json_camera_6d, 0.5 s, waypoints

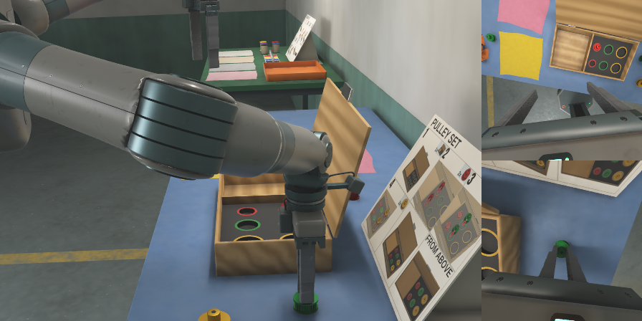R 115 230 967, 4 94 33, 1 33 -94, 22. L -87 -248 1333, 4 94 33, 34 30 -89, 128. Base. Camera 1379, -4 -94 -33
{"right": {"position": [0.115, 0.230, 0.967], "rotation": [0.999, -0.041, 0.001, 0.015, 0.334, -0.942], "gripper": 0.022}, "left": {"position": [-0.087, -0.248, 1.333], "rotation": [0.938, -0.148, 0.312, 0.344, 0.301, -0.890], "gripper": 0.128}, "base": [0.000, 0.000, 0.000]}

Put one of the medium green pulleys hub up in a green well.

{"right": {"position": [0.114, 0.217, 0.962], "rotation": [0.999, -0.040, 0.001, 0.015, 0.335, -0.942], "gripper": 0.015}, "left": {"position": [-0.087, -0.247, 1.333], "rotation": [0.938, -0.149, 0.312, 0.344, 0.300, -0.890], "gripper": 0.128}, "base": [0.000, 0.000, 0.000]}
